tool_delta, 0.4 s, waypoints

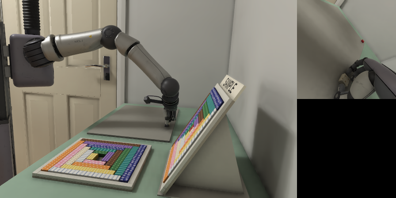R 88 292 931, 0 100 0, 20 0 98, 17, tips 14 19 91, 14 60 92, 5 37 62, -9 34 55. Base. Camera 302, 1 19 98, 100 -3 0

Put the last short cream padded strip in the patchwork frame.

R500500501500500500493t501505500i500495500m500500500r500500500 B500500500
